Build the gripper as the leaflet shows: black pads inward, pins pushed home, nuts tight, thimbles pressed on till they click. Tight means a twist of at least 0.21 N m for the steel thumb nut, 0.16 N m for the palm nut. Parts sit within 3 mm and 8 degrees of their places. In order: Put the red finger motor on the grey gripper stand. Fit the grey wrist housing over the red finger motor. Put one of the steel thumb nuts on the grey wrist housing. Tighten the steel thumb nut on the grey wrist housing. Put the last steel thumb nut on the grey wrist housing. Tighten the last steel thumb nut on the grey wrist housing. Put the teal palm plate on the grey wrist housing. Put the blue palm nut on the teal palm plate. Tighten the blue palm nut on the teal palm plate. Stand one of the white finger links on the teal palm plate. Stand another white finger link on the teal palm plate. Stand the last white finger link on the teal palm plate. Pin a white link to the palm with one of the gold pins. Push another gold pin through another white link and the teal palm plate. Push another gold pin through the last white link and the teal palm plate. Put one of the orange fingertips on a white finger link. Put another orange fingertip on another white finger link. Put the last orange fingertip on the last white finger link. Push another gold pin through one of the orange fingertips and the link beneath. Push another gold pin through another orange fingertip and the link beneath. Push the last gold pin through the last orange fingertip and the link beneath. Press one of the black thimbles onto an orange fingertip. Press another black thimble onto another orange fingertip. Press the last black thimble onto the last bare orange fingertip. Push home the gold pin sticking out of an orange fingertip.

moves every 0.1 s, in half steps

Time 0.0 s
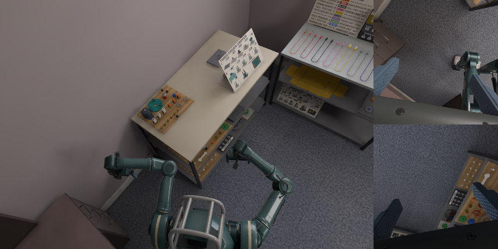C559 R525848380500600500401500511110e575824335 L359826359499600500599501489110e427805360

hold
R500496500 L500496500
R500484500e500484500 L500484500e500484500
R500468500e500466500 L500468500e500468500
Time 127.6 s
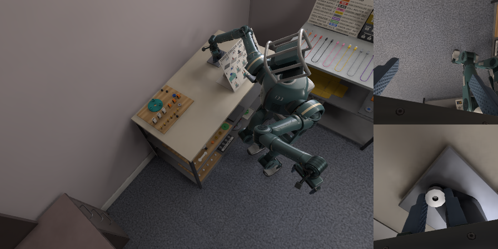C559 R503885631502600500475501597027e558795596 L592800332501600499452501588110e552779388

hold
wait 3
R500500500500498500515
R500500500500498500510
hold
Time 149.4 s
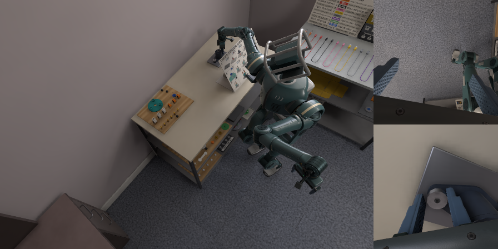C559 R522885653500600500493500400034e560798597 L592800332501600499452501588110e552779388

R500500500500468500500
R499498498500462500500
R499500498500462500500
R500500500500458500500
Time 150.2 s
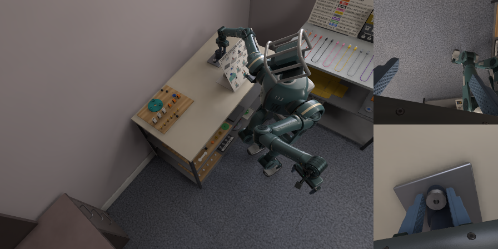C559 R522885653500600500578500437034e562801597 L592800332501600499452501588110e552779388

R498500501502388499500
R500500500502390499500
R500500500500390500500
R500500500500404500492
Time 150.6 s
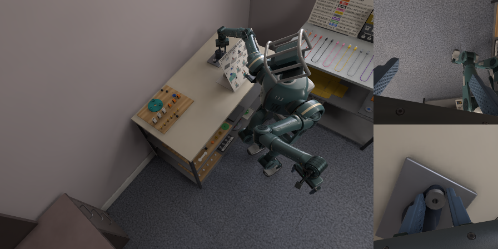C559 R521885653500600500599500512034e562802597 L592800332501600499452501588110e552779388

R500500500500480500500e506506498
R500500500500562500500
R502500499500602500500
R502500499500610500500
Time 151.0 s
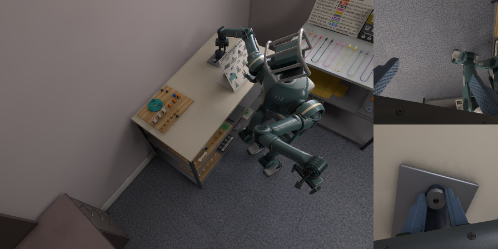C559 R521885653500600501596500471029e562802597 L592800332501600499452501588110e552778388

R500500500498612501496
R500500500498612501500e498494499
R500500500499610498500
R500500500499606498500
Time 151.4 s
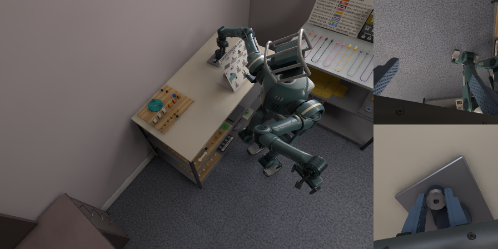C559 R522885653500600500545500410028e561800597 L592800332501600499452501588110e552779388

R498502501500582500500
R498502501500554500500
R499502502500540500500
R497502503500536500500
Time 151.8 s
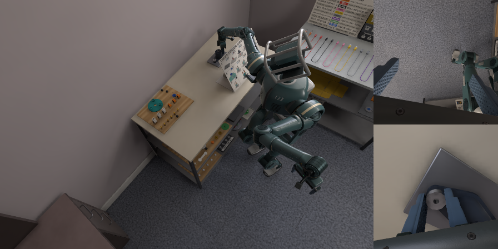C559 R522885653501600500505500400027e560798597 L592800332501600499452501588110e552779388

R497502503501536502500e502502501
R497502503501532502506
R497502503500508500500
R497502503500482500500
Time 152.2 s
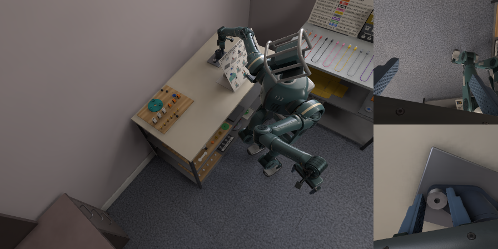C559 R521885653500600500492500400033e559799597 L592800332501600499452501588110e552778388

R498500501501470502500
R502498499502466501500
R502498499502466499500
R500500500500464500500
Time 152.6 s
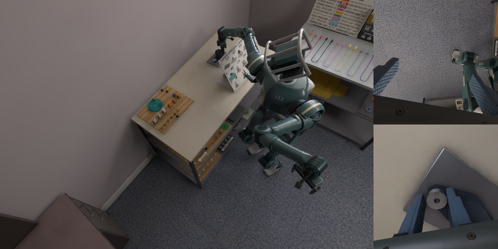C559 R522885653500600501516501401033e560798597 L592800332501600499452501588110e552778388

R498500501500442500500
R500500500500416500500
R500500500500404500500e508514500
R500500500500402500500
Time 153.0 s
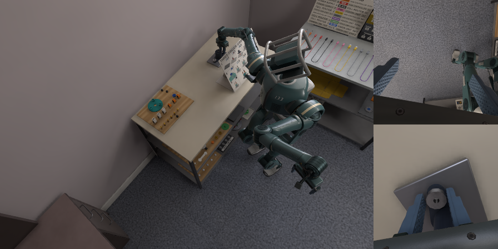C559 R521885653500600500570500428033e561800597 L592800332501600499452501588110e552779388

R501500502502402499500
R500500500502402501500
R500500500501402502500
R500500500500408500500
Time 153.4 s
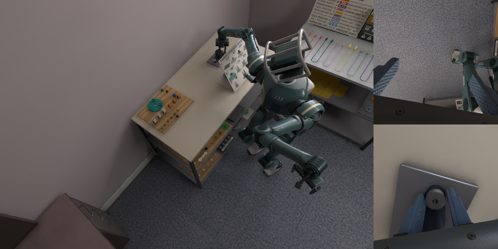C559 R522885653500600500600500492033e562802597 L592800332501600499452501588110e552779388

R500500500500442500500
R500500500500478500500
hold
hold
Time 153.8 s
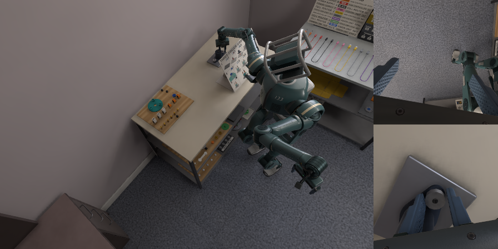C559 R522885653500600500600500509033e562802597 L592800332501600499452501588110e552779388

R500500500500540500492e502500499
R500500500500580500500
R500502500500598500500
R502502499499598498500
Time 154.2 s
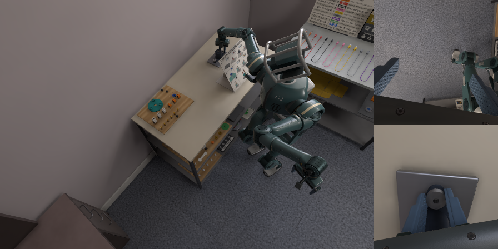C559 R521885653500600501593501464028e562801597 L592800332501600499452501588110e552778388

R500502500498598499500e495496497
R500502500498598501500
R500502500500600500500
R500502500499598498500
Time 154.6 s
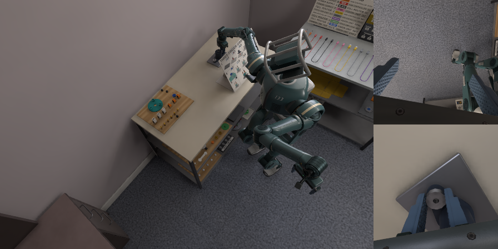C559 R522885653500600501538500407028e561799597 L592800332501600499452501588110e552779388

R499502502499598498500e492496500
R499502502500584500506
R499502502501512502500
R499502502500440500500
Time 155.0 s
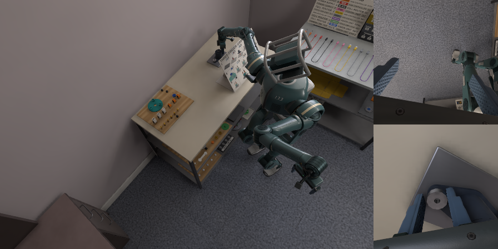C559 R522885653500600501501501400034e560799597 L592800332501600499452501588110e552779388

R500500500500428500500
R500500500500448500500
R500500500500460500500
R500500500500462500500
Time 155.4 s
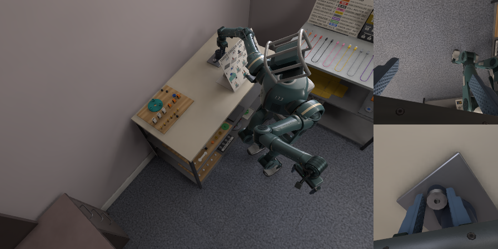C559 R522885653500600500543500410034e560800597 L592800332501600499452501588110e552779388

R500500500501464502500e510506499
R500500500501458502500
R500500500502434499500
R500500500502406499500
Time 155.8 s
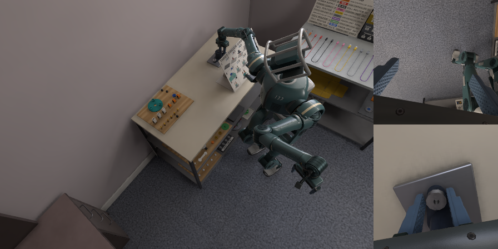C559 R522885653500600501578500437034e561801597 L592800332501600499452501588110e552778388

R500498500500392500500
R500500500500390500500e508510498
R500500500502390499500
R500500500501404502492
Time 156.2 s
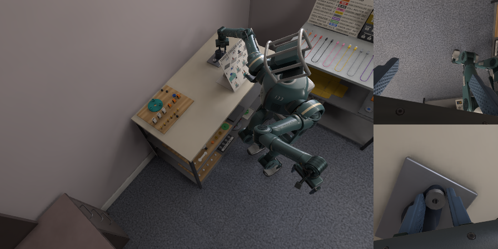C559 R521885653500600500599500513033e563802597 L592800332501600499452501588110e552779388

R501500502500480500500
R502500501500562500500e499500502
R502500501500602500500
R502500501500610500496
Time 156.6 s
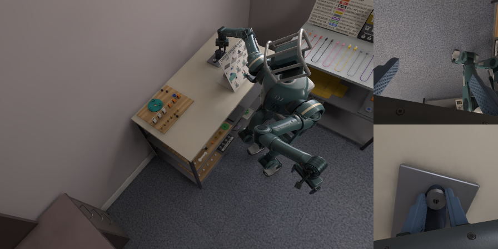C559 R521885653499600501596501471028e563802597 L592800332501600499452501588110e552779388

R502500499499612498500
R500500500498612499500e493494498
R500502500498612501500
R498502501500612500500
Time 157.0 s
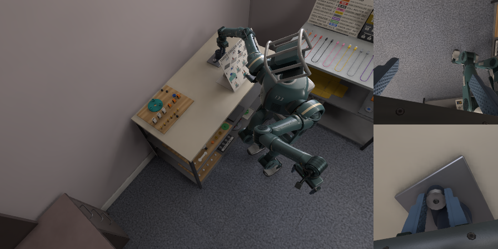C559 R522885653500600500544501410027e561800597 L592800332501600499452501588110e552778388

R498502501499610498500
R498502501499596498506e491496498
R499502502500520500500
R499500502501444502500
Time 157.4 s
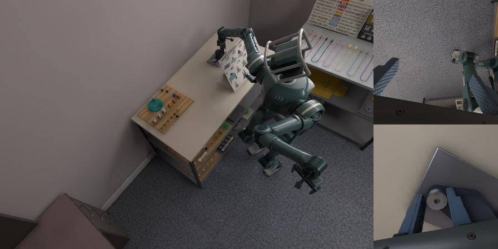C559 R522885653500600500508500400033e560799597 L592800332501600499452501588110e552779388

R498498501501428502500
R499500498500446500500
R500500500500460500500
R500500500500464500500
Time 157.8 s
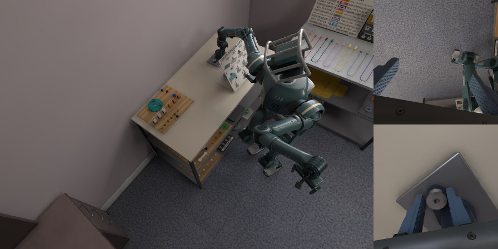C559 R522885653500600500543500410033e561800597 L592800332501600499452501588110e552779388

R500500500500464500500
R500500500500458500500
R500500500502434499500e510508499
R500500500502406499500
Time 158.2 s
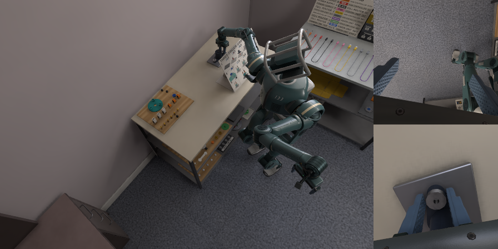C559 R522885653500600501578500437033e562801597 L592800332501600499452501588110e552778388

R500500500500392500500
R498500501500390500500
R498500501501388502500
R500500500501404502492
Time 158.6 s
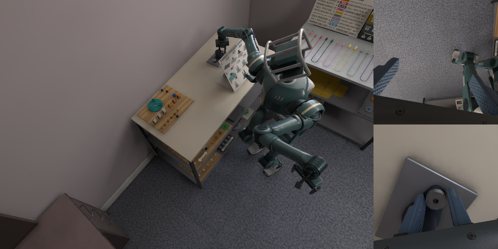C559 R521885653500600500600500504033e562802597 L592800332501600499452501588110e552778388

R502500501500480500500e504504499
R500500500500562500500
R502500501500602500500
R502500501499610498500
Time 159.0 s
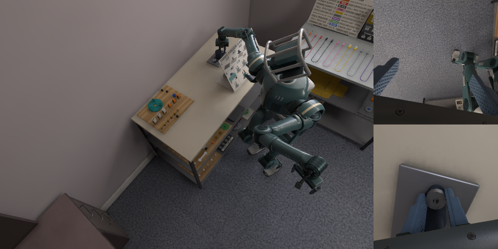C559 R521885653500600500596500471029e562802597 L592800332501600499452501588110e552778388

R502500499499612498496e496496501
R500500500500612500500
R500500500498612501500
R498500501498612501500
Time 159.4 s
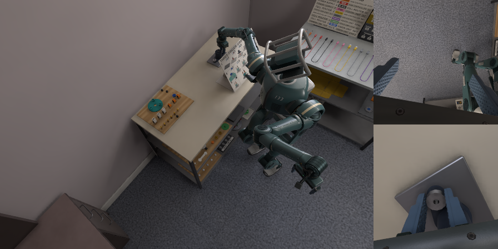C559 R522885653500600500553500415028e561800597 L592800332501600499452501588110e552778388

R498500501500610500500
R496500501500596500506
R497500503500526500500e496502501
R499500502500448500500
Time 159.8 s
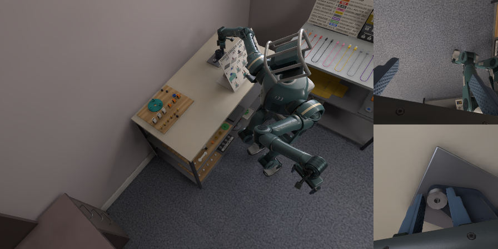C559 R522885653500600500499500400034e560799597 L592800332501600499452501588110e552779388

R500500500500410500500
R500500500500402500500
R500500500501402502500
R500500500501402502500e514510498
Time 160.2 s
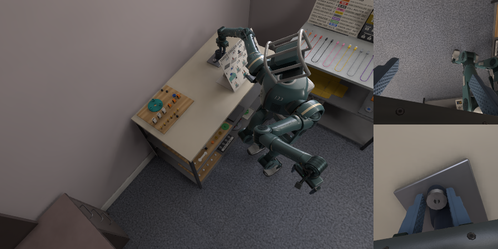C559 R522885653500600500569500428034e561800597 L592800332501600499452501588110e552779388

R500500500502402499500
R498500501502402499500
R498500501500402500500
R500500500501408502500
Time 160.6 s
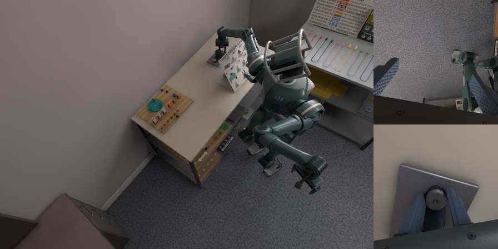C559 R521885653500600500600500492034e562802597 L592800332501600499452501588110e552779388

R500500500501442502500
R500500500500478500500
hold
hold
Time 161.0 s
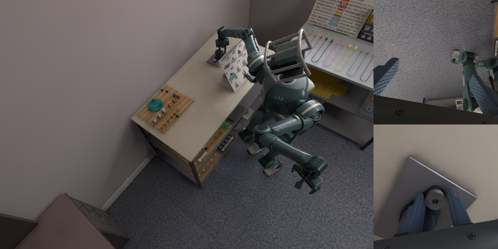C559 R521885653500600500600500510034e562803597 L592800332501600499452501588110e552779388

R500500500500540500492e504502499
R500500500500580500500
R500500500500598500500
R502500499499598498500
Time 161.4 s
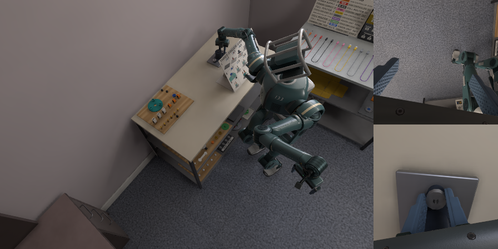C559 R521885653500600500590500456028e562802597 L592800332501600499452501588110e552778388

R500500500499598498500
R500500500500598500497
R500500500500598500500e500498500
R498500501498594501500
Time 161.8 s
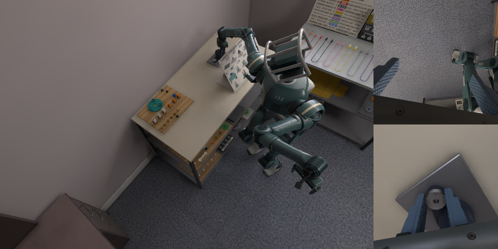C559 R522885653500600500538500408028e561800597 L592800332501600499452501588110e552779388

R498500501498572501500
R499500502500548500500
R499500502500536500500
R499500502500532500500
